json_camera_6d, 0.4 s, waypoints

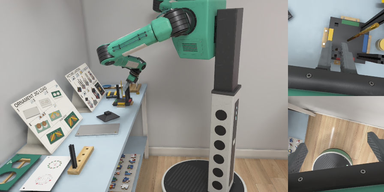R 464 -513 1913, -10 78 62, 96 -8 26, 110. L -133 -51 1706, -49 80 35, 13 -33 93, 15. Base. Camera 637, -5 -94 -33
{"right": {"position": [0.464, -0.513, 1.913], "rotation": [-0.255, -0.622, 0.740, 0.962, -0.083, 0.261], "gripper": 0.110}, "left": {"position": [-0.133, -0.051, 1.706], "rotation": [-0.861, -0.505, -0.061, 0.128, -0.331, 0.935], "gripper": 0.015}, "base": [0.000, 0.000, 0.000]}

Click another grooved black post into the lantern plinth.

{"right": {"position": [0.464, -0.513, 1.912], "rotation": [-0.255, -0.622, 0.740, 0.962, -0.084, 0.261], "gripper": 0.110}, "left": {"position": [-0.132, -0.048, 1.707], "rotation": [-0.859, -0.508, -0.063, 0.128, -0.332, 0.934], "gripper": 0.000}, "base": [0.000, 0.000, 0.000]}
